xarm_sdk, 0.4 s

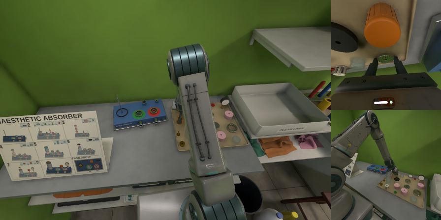R 649 -54 21, 58 -13 -80, 22 97 1, 46. Base. Camera 2 138 723, 67 -10 -73, -15 -99 0
arm.set_servo_cartesian([649.3, -54.2, 21.3, 179.4, 36.7, 166.7])
arm.set_gripper_position(353)
base.move(0.0, 0.0, 0.0)

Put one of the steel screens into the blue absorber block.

arm.set_servo_cartesian([647.8, -17.4, 70.3, 179.4, 36.8, 169.3])
arm.set_gripper_position(314)
